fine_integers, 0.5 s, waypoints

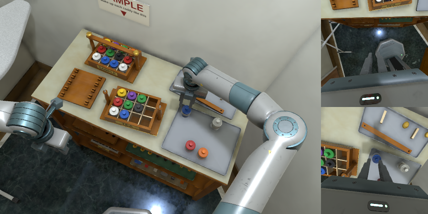R 667 -247 104, 0 0 -100, -17 -98 0, 30. L 392 179 248, 0 0 -100, -23 -97 0, 17. Base. Camera 175 -137 1087, 43 0 -90, 7 -100 3
66742,-24664,10450,-31249,2743,-52,3045,39225,17925,24764,-31208,3580,0,1702,0,0,0

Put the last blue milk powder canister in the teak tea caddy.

66561,-25733,9341,-31302,2752,-43,3045,39238,17969,24741,-31197,3579,5,1702,4,-5,3
